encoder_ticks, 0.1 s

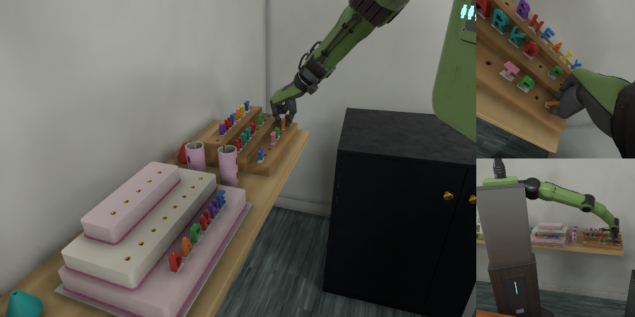R joints -49 69 41 25 84, 128 -771 52, -7 -16 -99, 90 -44 0, 0, tips 15 35 125, 16 56 126, 7 44 65, -10 42 58. Torso joints 781. Base. Camera 308 224 478, -3 -88 -48, -100 6 -4
1489,2837,2509,2329,3002,0,15,35,125,16,56,126,7,44,65,-10,42,58,781,0,0,2048

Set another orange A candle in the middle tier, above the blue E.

1489,2838,2507,2330,3003,0,16,43,122,17,47,123,7,44,65,-10,41,58,796,0,0,2048
